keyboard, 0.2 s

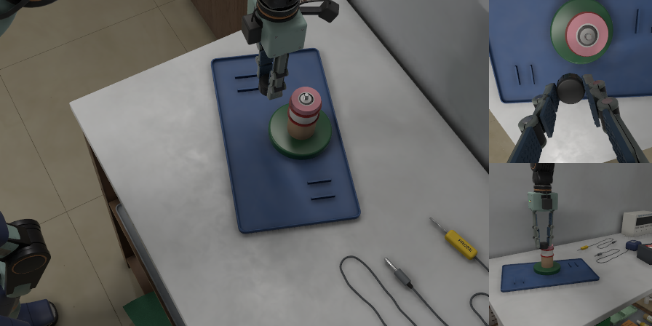R 73 988 716, 0 100 0, 36 0 -93, 34. Camera 1143, 3 87 49, 100 -3 0

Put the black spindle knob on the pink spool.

> d34 r9 s9 x5
